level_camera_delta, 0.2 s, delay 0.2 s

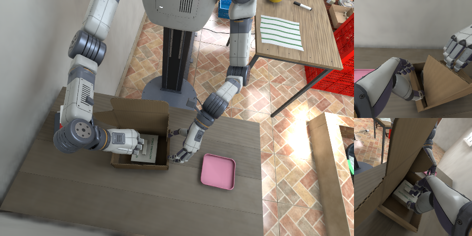R -112 654 216, -1 99 15, 99 0 10, 22, tips 15 29 124, 21 64 125, 4 69 127, -13 64 122, -27 67 109. L 42 691 212, -67 74 -1, -2 0 100, 68, tips 22 -5 124, 22 -88 125, 4 -89 125, -13 -90 122, -27 -90 109. Base. Camera 1583, 8 90 43, 100 -9 0

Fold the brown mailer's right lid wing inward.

R499497497501500500498t499500500i500500500m501495498r500500500 L497517501501500498504t476502497i497496500r500500500l500500500 B500500500
